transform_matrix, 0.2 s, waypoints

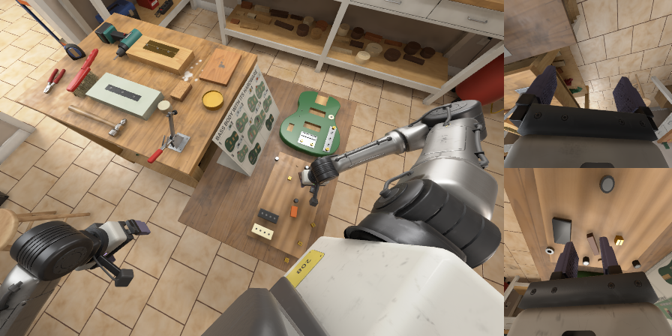R 183 -348 92, 1 0 -100, 67 74 1, 37. L 400 239 315, 0 0 -100, 0 100 0, 94. Base. Camera 201 -36 807, 26 -23 -94, -66 -75 0
right matrix: -0.738 0.675 0.007 0.183 0.675 0.738 0.001 -0.348 -0.004 0.005 -1.000 0.092; gripper: 0.037
left matrix: -1.000 0.000 0.000 0.400 0.000 1.000 0.000 0.239 0.000 0.000 -1.000 0.315; gripper: 0.094
base: 0.000 0.000 0.000

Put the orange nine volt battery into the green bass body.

right matrix: -0.663 0.749 0.007 0.161 0.749 0.663 0.000 -0.293 -0.004 0.005 -1.000 0.091
left matrix: -1.000 0.000 0.000 0.400 0.000 1.000 0.000 0.240 0.000 0.000 -1.000 0.315
